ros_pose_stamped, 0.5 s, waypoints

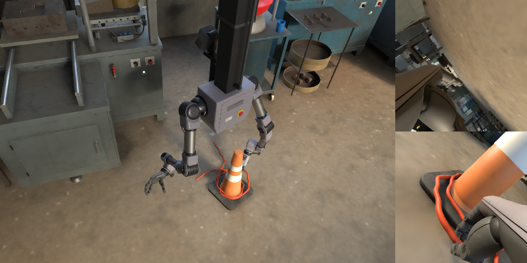R -58 -242 58, 5 3 -100, -36 93 1, 9, tips 15 33 125, 21 56 127, 5 56 127, -11 51 121, -28 48 109. L 32 485 257, -82 55 -15, -57 -80 19, 96, tips 15 12 123, 26 -105 124, 5 -106 125, -16 -106 122, -40 -102 103. Base. Camera -968 971 2003, 54 -43 -72, -59 -80 4
right_pose: {position: {x: -0.0578, y: -0.2422, z: 0.0579}, orientation: {x: -0.184, y: 0.982, z: 0.012, w: 0.025}}
right_gripper: {position: 0.0085}
right_thumb: {thumb_x: 0.0152, thumb_y: 0.0326, thumb_z: 0.1248}
right_index: {index_x: 0.0212, index_y: 0.0560, index_z: 0.1268}
right_middle: {middle_x: 0.0050, middle_y: 0.0562, middle_z: 0.1269}
right_ring: {ring_x: -0.0111, ring_y: 0.0513, ring_z: 0.1209}
right_little: {little_x: -0.0284, little_y: 0.0485, little_z: 0.1092}
left_pose: {position: {x: 0.0321, y: 0.4851, z: 0.2569}, orientation: {x: -0.700, y: 0.291, z: 0.639, w: 0.130}}
left_gripper: {position: 0.0960}
left_thumb: {thumb_x: 0.0150, thumb_y: 0.0120, thumb_z: 0.1231}
left_index: {index_x: 0.0259, index_y: -0.1054, index_z: 0.1244}
left_middle: {middle_x: 0.0050, middle_y: -0.1062, middle_z: 0.1253}
left_ring: {ring_x: -0.0161, ring_y: -0.1063, ring_z: 0.1217}
left_little: {little_x: -0.0397, little_y: -0.1020, little_z: 0.1032}
base: {forward: 0.0000, left: 0.0000, turn_left: 0.000}

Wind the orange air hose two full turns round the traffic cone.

right_pose: {position: {x: -0.0767, y: -0.2095, z: 0.0527}, orientation: {x: -0.193, y: 0.979, z: 0.066, w: 0.015}}
right_gripper: {position: 0.0000}
right_thumb: {thumb_x: 0.0171, thumb_y: 0.0554, thumb_z: 0.1169}
right_index: {index_x: 0.0202, index_y: 0.0395, index_z: 0.1202}
right_middle: {middle_x: 0.0050, middle_y: 0.0466, middle_z: 0.1225}
right_ring: {ring_x: -0.0115, ring_y: 0.0507, ring_z: 0.1207}
right_little: {little_x: -0.0285, little_y: 0.0490, little_z: 0.1092}
left_pose: {position: {x: 0.0333, y: 0.4862, z: 0.2569}, orientation: {x: -0.701, y: 0.292, z: 0.637, w: 0.130}}
base: {forward: 0.0002, left: 0.0007, turn_left: 0.000}
